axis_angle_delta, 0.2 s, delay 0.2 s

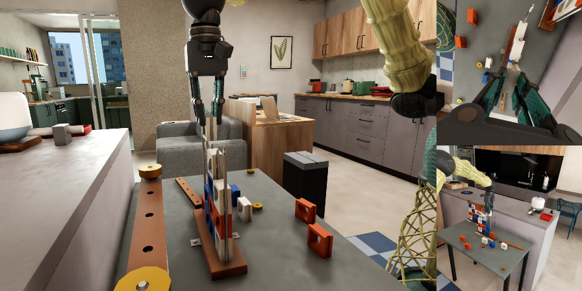R 864 -343 285, 0 0 -100, 94 -35 0, 22. Base. Camera 1145 106 350, -55 -80 -24, -82 57 -3

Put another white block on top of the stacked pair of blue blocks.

position: 0.1 -0.1 -2.0; rotation: 0.92 0.40 0.00 0.5; gripper: 1.3
base: 0.0 0.0 0.0
